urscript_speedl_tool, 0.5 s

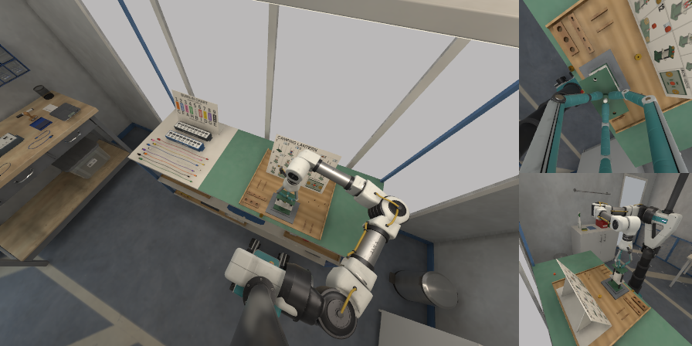R 151 905 347, 0 100 0, 99 0 10, 14, tips 0 -13 198, 11 7 199, -13 7 199. Base. Camera 1135, 0 88 48, 100 0 0

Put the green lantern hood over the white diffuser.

speedl(in_tool([0.000, 0.000, 0.012, -0.01, 0.00, -0.02]), a=5)
rq_move(237)
set_thumb([0.000, 0.000, 0.000])
set_index([0.000, 0.000, 0.000])
set_middle([0.000, 0.000, 0.000])
set_base([0.000, 0.000, 0.000])
